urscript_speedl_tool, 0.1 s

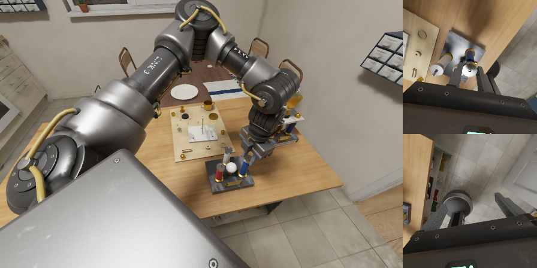R 578 372 53, 0 100 0, 76 0 -65, 110. L 174 480 316, 0 100 0, 45 0 -89, 31. Base. Head 41 48. Camera 637, 0 74 67, 100 0 0

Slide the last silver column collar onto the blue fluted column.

speedl(in_tool([0.000, 0.000, 0.000, 0.00, 0.00, 0.00]), a=5) # right
rq_move(0) # right
speedl(in_tool([0.000, 0.000, 0.016, 0.00, 0.00, 0.00]), a=5) # left
rq_move(197) # left
set_base([0.000, 0.000, 0.00])
set_head([0.00, 0.00])
